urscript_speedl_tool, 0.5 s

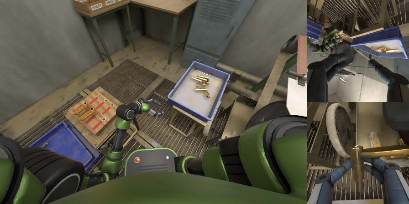R 543 811 154, 43 76 49, 83 -13 -53, 21, tips 0 -20 145, 12 19 146, -12 18 146. L 42 592 319, 87 48 7, -13 9 99, 51, tips 0 34 145, 12 -33 146, -12 -33 146. Base. Head -4 58. Camera 1284, 0 85 53, 100 0 0

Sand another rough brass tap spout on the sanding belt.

speedl(in_tool([0.004, 0.136, 0.013, 0.03, -0.02, 0.12]), a=5) # right
rq_move(243) # right
set_thumb([0.000, 0.000, 0.000]) # right
set_index([0.000, 0.000, 0.000]) # right
set_middle([0.000, 0.000, 0.000]) # right
speedl(in_tool([-0.048, -0.035, 0.089, 0.10, -0.18, 0.14]), a=5) # left
rq_move(152) # left
set_thumb([0.000, 0.000, 0.000]) # left
set_index([0.000, 0.000, 0.000]) # left
set_middle([0.000, 0.000, 0.000]) # left
set_base([0.000, 0.000, 0.000])
set_head([0.00, 0.00])
